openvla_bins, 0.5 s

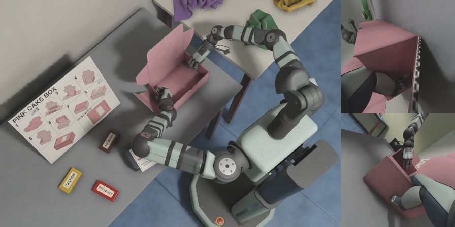R 129 -232 1775, -20 51 83, -72 50 -48, 4, tips 14 33 102, 21 48 104, 4 51 103, -10 53 101. L -61 -88 1709, -66 -16 73, -59 72 -37, 0, tips 12 -30 104, 20 -41 105, 4 -43 104, -10 -44 102. Base. Camera 1585, 2 -38 -93

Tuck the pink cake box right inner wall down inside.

128 128 128 128 128 128 0 128 128 128 127 127 127 128 127 128 128 127 128 128 125 121 128 128 128 12 128 137 130 131 121 129 128 123 129 127 124 128 128 128 128
